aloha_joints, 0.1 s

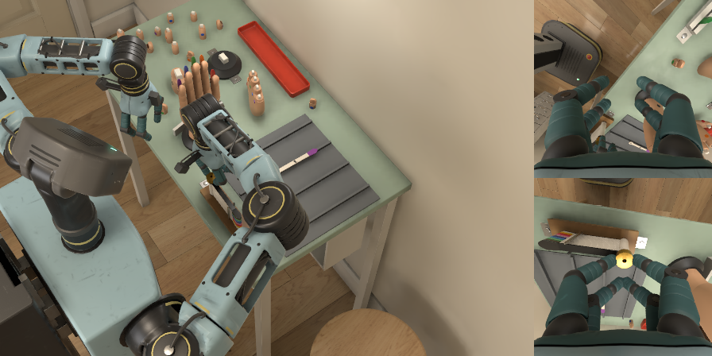R joints 101 -14 -106 76 100 -74 -8, 392 154 864, 9 0 -100, -11 99 0, 16, tips 18 -14 130, 19 18 130, -19 5 130, -19 -5 130. L joints 105 96 -104 137 90 -92 -104, 321 336 895, 0 0 -100, 82 57 0, 35, tips 19 25 131, 19 -26 131, -19 -26 131, -19 26 131. Torso joints 626. Base. Camera -35 -615 2227, 31 43 -85, 80 -59 -1
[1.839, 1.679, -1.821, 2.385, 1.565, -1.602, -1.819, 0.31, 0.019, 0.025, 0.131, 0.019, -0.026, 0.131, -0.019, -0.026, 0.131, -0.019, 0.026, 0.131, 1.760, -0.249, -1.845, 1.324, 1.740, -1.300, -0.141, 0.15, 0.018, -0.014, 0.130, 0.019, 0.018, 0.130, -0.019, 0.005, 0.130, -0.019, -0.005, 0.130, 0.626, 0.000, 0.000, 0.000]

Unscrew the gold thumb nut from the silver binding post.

[1.839, 1.679, -1.822, 2.386, 1.564, -1.601, -1.820, 0.31, 0.019, 0.026, 0.131, 0.019, -0.026, 0.131, -0.019, -0.026, 0.131, -0.019, 0.026, 0.131, 1.723, -0.238, -1.810, 1.326, 1.714, -1.283, -0.754, 0.01, 0.018, 0.006, 0.120, 0.020, -0.017, 0.109, -0.019, -0.028, 0.106, -0.019, 0.028, 0.106, 0.627, 0.000, 0.000, 0.000]
